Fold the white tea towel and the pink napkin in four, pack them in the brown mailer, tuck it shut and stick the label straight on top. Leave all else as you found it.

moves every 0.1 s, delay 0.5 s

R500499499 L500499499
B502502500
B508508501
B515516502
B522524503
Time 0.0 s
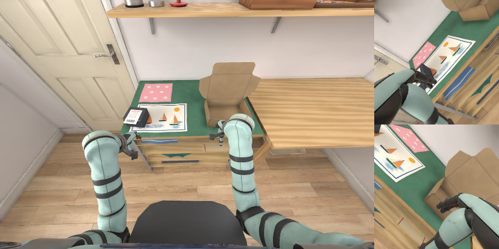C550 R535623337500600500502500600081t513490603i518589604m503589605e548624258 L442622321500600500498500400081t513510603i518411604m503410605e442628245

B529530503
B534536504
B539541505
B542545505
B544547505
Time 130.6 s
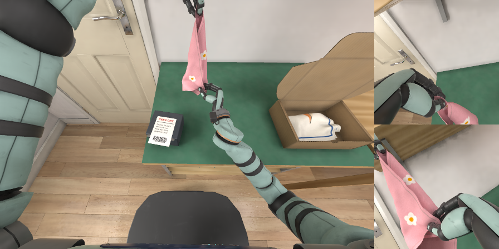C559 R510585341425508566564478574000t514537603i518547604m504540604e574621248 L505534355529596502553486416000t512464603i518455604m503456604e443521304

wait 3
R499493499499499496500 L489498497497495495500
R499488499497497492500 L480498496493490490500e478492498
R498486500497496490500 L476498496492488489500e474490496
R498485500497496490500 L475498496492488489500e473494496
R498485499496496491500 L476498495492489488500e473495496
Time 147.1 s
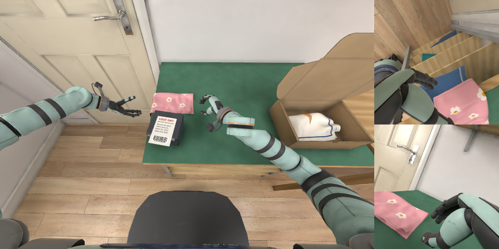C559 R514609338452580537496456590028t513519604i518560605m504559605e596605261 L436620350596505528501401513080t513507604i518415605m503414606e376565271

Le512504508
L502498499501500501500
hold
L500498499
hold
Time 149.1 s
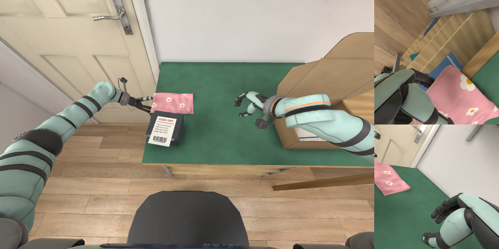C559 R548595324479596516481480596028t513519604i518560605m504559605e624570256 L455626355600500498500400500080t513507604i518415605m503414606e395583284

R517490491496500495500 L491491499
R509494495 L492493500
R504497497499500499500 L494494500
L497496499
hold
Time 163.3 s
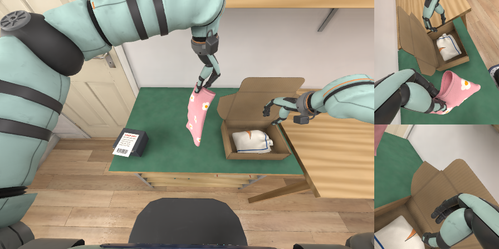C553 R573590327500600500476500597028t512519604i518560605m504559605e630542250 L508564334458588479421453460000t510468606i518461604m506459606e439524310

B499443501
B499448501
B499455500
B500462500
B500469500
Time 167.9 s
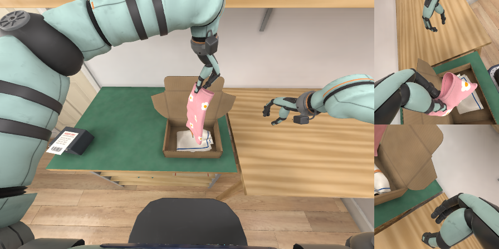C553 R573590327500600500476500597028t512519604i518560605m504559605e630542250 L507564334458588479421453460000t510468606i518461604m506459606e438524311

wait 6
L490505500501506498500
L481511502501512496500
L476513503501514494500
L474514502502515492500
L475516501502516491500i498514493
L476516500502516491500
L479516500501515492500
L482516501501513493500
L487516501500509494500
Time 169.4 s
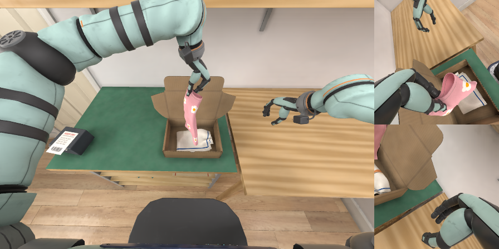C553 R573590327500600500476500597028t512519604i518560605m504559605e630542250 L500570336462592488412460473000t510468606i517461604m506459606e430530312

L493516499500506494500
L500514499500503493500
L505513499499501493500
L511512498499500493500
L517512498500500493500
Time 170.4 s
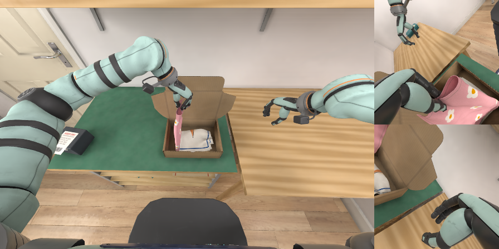C553 R573590327500600500476500597028t512519604i518560605m504559605e630542250 L493588337488599500401488502000t510468606i518462604m506459606e411556309

L525528498501500495500
L524530499500500495500
L523532499500500495500
L520532498501500493500
L517532498501500491500
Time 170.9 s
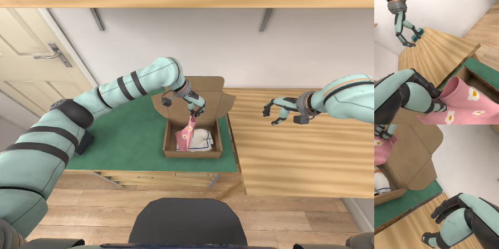C553 R573590327500600500476500597028t512519604i518560605m504559605e630542250 L507599337497600499400497502000t510468606i518462604m506459606e419566310

L513532499501500490500
L508530499501500489500
L504525499500499490500
L501520499500499492500
L499511499
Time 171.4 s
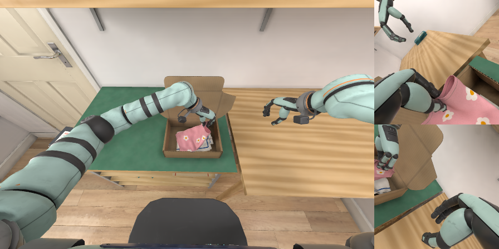C553 R573590327500600500476500597028t512519604i518560605m504559605e630542250 L520616337507600499400507502000t510468606i518462604m506459606e429580307

hold
hold
hold
hold
hold
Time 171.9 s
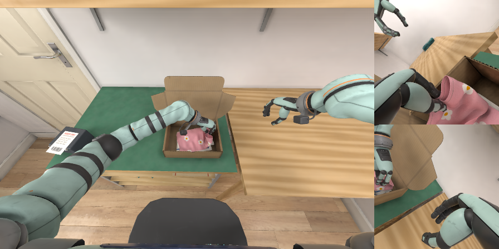C553 R573590327500600500476500597028t512519604i518560605m504559605e630542250 L524631337524597499403524501000t510468606i518462604m506459606e431594299

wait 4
L499496499
L497482499501500504500
L493467499501501509500
L489461499500501511500
L485459499500501510500
L481460500500502509500
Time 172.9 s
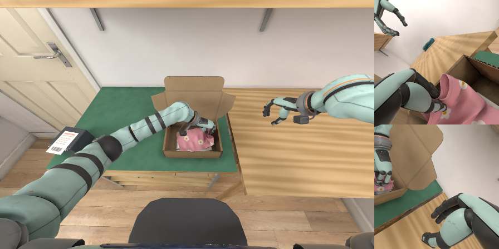C553 R573590327500600500476500597028t512519604i518560605m504559605e630542250 L524631337524597499403524501000t510468606i518462604m506459606e431595299

L477461500500503508500
L475463501500503507500
L473464502500503507500
L472465502500503507500
L471467502500504507500
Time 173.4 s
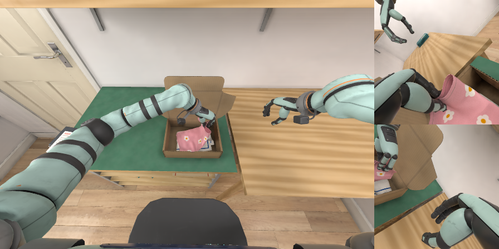C553 R573590327500600500476500597028t512519604i518560605m504559605e630542250 L518613337508600501400508503000t510468606i518462604m506459606e428582306

L470469503500504508500
L470472504500504508500
L474477504500503506500
L481484503500503505500
L490491501
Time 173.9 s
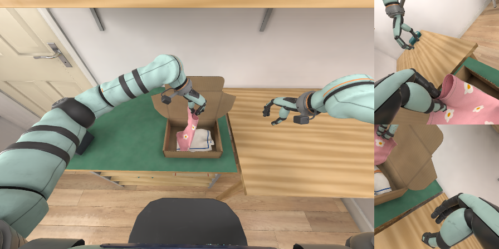C553 R573590327500600500476500597028t512519604i518560605m504559605e630542250 L504594338495600501400495508000t510468606i518462604m506458606e420565310

L496496500
hold
hold
hold
hold
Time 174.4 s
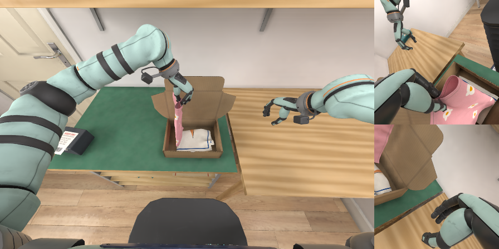C553 R573590327500600500476500597028t512519604i518560605m504559605e630542250 L491583341484599503402483514000t510468606i518462604m506458607e415553310

hold
hold
hold
hold
hold
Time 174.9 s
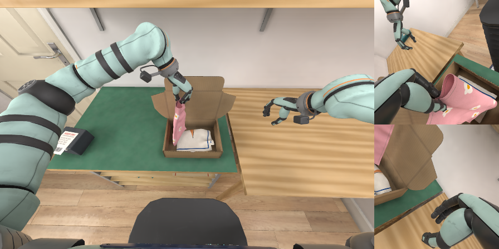C553 R573590327500600500476500597028t512519604i518560605m504559605e630542250 L491583341483599503402483514000t510468606i518462604m506458607e415552310

hold
hold
hold
hold
hold
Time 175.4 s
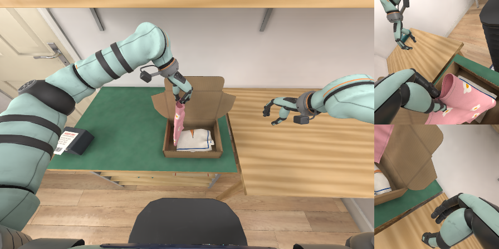C553 R573590327500600500476500597028t512519604i518560605m504559605e630542250 L491583341483599503402483514000t510468606i518462604m506458607e415552310

hold
hold
hold
hold
hold
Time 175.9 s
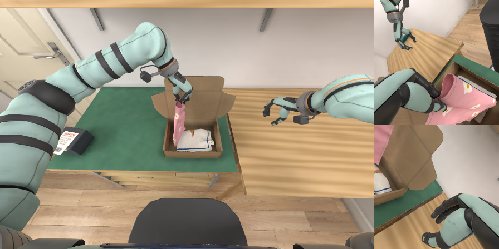C553 R573590327500600500476500597028t512519604i518560605m504559605e630542250 L491583341483599503402483514000t510468606i518462604m506458607e415552310

hold
hold
hold
hold
L495499498501499501500
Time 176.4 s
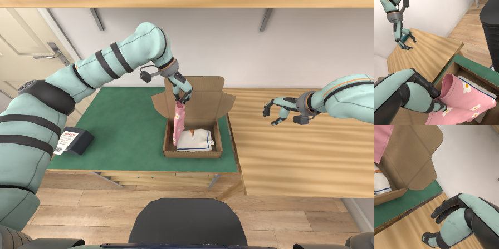C553 R573590327500600500476500597028t512519604i518560605m504559605e630542250 L491583341483599503402483514000t510468606i518462604m506458607e415552310

L490500498501497502500
L490501498500497502500
L493503498500498501500
L499504498500498498500
L505505499499498496500
L511506499499498496500
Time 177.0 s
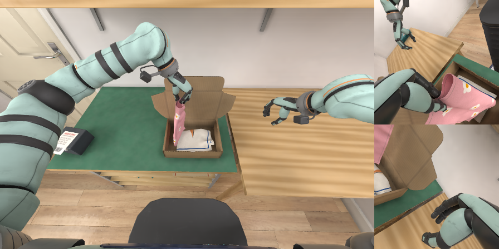C553 R573590327500600500476500597028t512519604i518560605m504559605e630542250 L490583340483598503402482513000t510468606i518462604m506458607e414552310

L516506499500498495500e510514502
L519507498500498495500
L521508497500497495500
L523511497500497495500
L523514498500498496500
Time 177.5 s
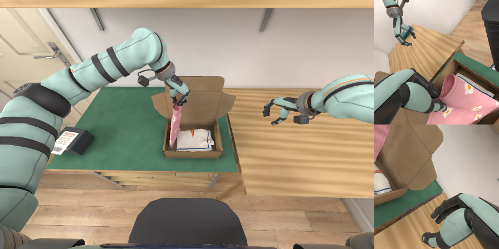C553 R573590327500600500476500597028t512519604i518560605m504559605e630542250 L489585340484599502402484509000t510468606i518462604m506458607e412554309

L522517498501498496500
L521520497501498496500
L520524497500499496500
L520528498500499496500
L520531497501500495500
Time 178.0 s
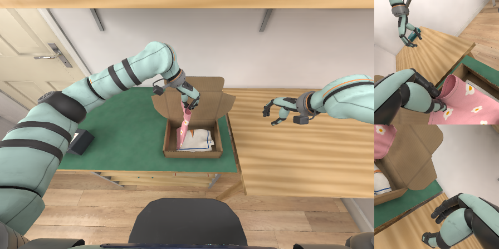C553 R573590327500600500476500597028t512519604i518560605m504559605e630542250 L501591340492600500400492504000t510468606i518462604m506458607e418561310

L519532497501500495500
L517532497500500493500
L515532498500500491500
L511531498501500489500
L507528498501500489500
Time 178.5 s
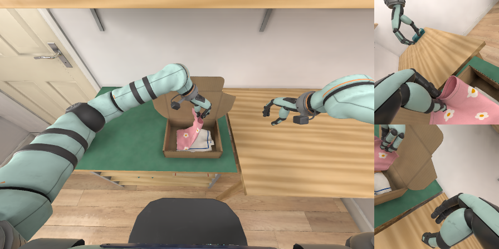C553 R573590327500600500476500597028t512519604i518560605m504559605e630542250 L513604339499600499400499502000t510468606i518462604m506458607e426571310

L503522499501499491500
L501516499500499494500
L499508499500500497500
L499501499
hold
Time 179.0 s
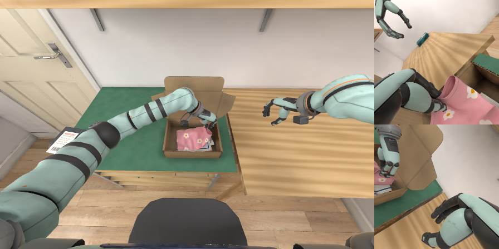C553 R573590327500600500476500597028t512519604i518560605m504559605e630542250 L523622338513599499401513502000t510468606i518462604m506458606e432586304

hold
hold
L497497499
L490489499500499501500
L481481498500498502500
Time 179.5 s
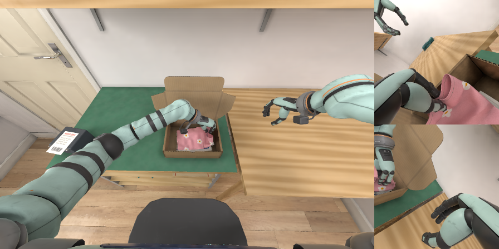C553 R573590327500600500476500597028t512519604i518560605m504559605e630542250 L524630338522597500403522502000t510468606i518462604m506458606e432594300

L472485498500498501500
L466493498500498501500
L465498499
L465501499500499501500
L466505498499498501500
L467509498499497500500
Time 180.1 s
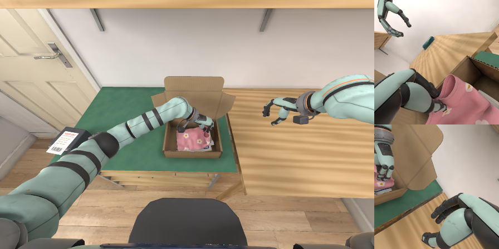C553 R573590327500600500476500597028t512519604i518560605m504559605e630542250 L520626338521598500402521500000t510468606i518462604m506458606e427592300

L470514498500497500500
L474518498500497500500
L482518499500498499500
L490516499500498499500
L496509499
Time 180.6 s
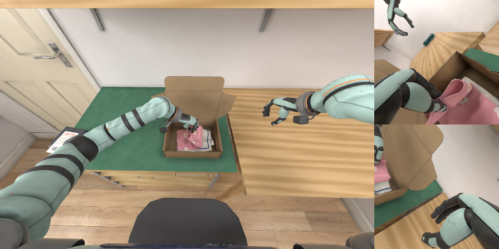C553 R573590327500600500476500597028t512519604i518560605m504559605e630542250 L502626338519598501402519496000t510468606i518462604m506458606e412592296

hold
hold
hold
hold
hold
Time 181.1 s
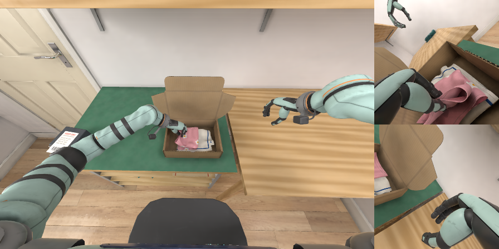C553 R573590327500600500476500597028t512519604i518560605m504559605e630542250 L490635338520598502402521491000t510468606i518462604m506458606e405596288

L500498500
hold
L500499499
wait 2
R497495500503493499500t500497500i500503500m500503500 L499498499i498513493
R494492502506486497500t500492500i500509500m500509500 L499497499t504482493i499504498m498503497
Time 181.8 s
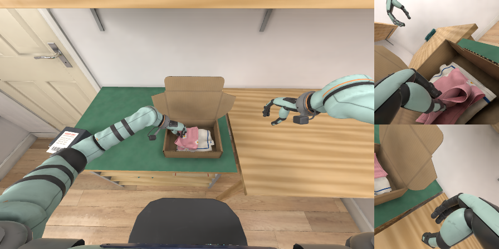C553 R573590327500600500476500597028t512519604i518560605m504559605e630542250 L490636338520598502402520491000t510468606i518462604m506458606e405596288

R492491502507484497500t500486500i500514500m500514500 L499495499t503501498i500488502m498490500
R492491502507483497500t500485500i500514500m500515500 L498491499t503515499i500479502m499480499
R493491503507483497500 L494478499t503519499i500476500m499480500
R493491503507484498500i500505500 L489465499m499487499
R492492502507484498500 L484456499t500507499i500492499
R492491502508483497500 L480452498501501499500t500502500i500498500
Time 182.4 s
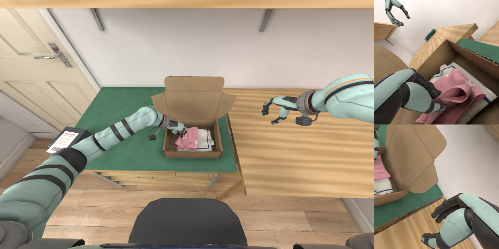C553 R572589328502600504466497594034t512516604i518563605m504563606e630542250 L490636338520598502402520491000t510468606i518461604m505458606e405596288

R493491502508483497500 L477454496506505499500
R493492502507484497500 L475458495511509500500
R493491502507484497500 L473460494513511501500e480483493
R494491503507484497500 L472460493514512501500t500499500
R494492503507483497500 L471460493514512500500
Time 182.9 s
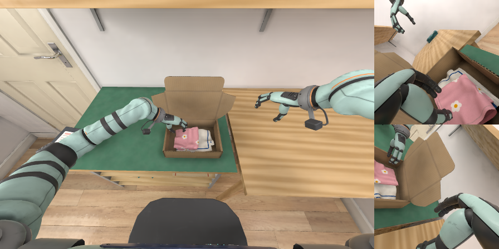C553 R568585330503598518438488577063t512502604i518577605m504577606e630543250 L486622338520598502402520491035t513485604i518437605m503437605e399589290

R494491503507483497500 L471461493514511500500
R493491502507484497500 L471461493514511500500
R493492502507484497500 L472461494514512500500
R494492502507483497500 L475464498514512501500
R494492503507483497500 L480468504514511501500
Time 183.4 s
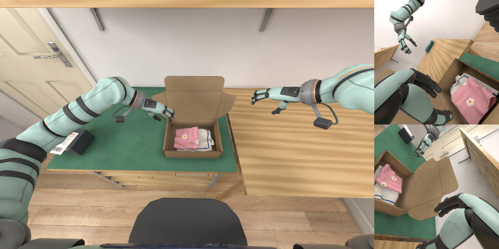C553 R565580333501595532416483552064t512501604i518577605m504577606e630546251 L472599336521596519402520510036t513485604i518437605m503437605e387577287

R494492504507484497500 L488474511514511500500
R494492503507484498500 L495480515514511500500
R494492503507484498500 L498484516512509501500
R495492503507484497500 L499486514510508501500
R494491503507484497500 L500491507507505500500
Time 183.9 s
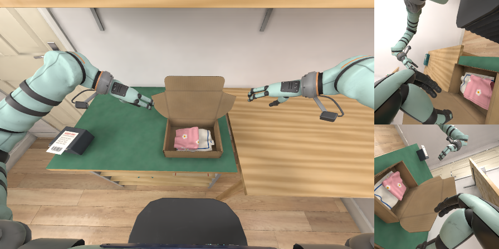C553 R561576335493590544403483520064t512501604i518577605m504577606e630554256 L458578334527588539407513535035t513484604i518437605m503437605e377567280

R494491502507484497500
R494491502507484497500
R494492503507484497500
R494492504507484497500
R495492504506485497500
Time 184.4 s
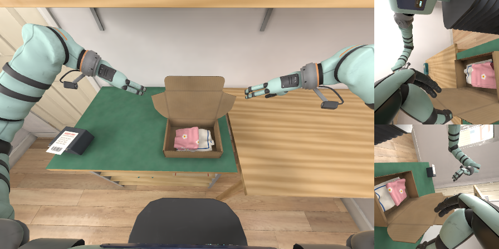C553 R558572338483584552402488487064t512501604i518577605m504577606e626560263 L455567342535578552416501554035t513484604i518437605m503437605e380565284

R497495501504491498500
R498497499
hold
R500498498500500500500
hold
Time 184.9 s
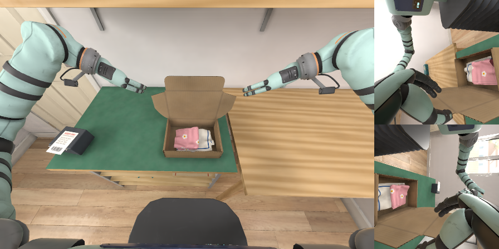C553 R554568340470578555410497456064t512501604i518577605m504577606e622562272 L455567342536576554417500555035t513484604i518437605m503437605e380565284

R500500501 L500500502t500503500i500497500m500497500
R498507510 L503507511t500509500i500492500m500491500
R496514519 L506514520t500514500i500487500m500486500
R495517524 L507517525i500489500
R494518525500501500500 L508517526
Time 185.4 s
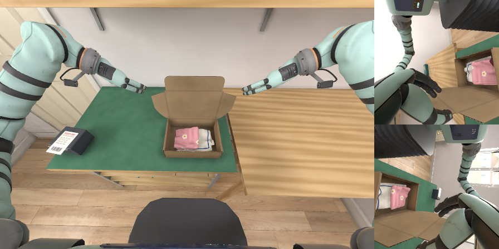C553 R553567341467576555414500448064t512501604i518577605m504577606e620562275 L455567342536576554417500555035t513484604i518437605m503437605e380565284

R492518523 L510518523
R490519519 L511519520
R486521515501501500500 L514521515
R482523511501502500500 L518522510501499501500
R480523505501503500500 L520523504501497500500
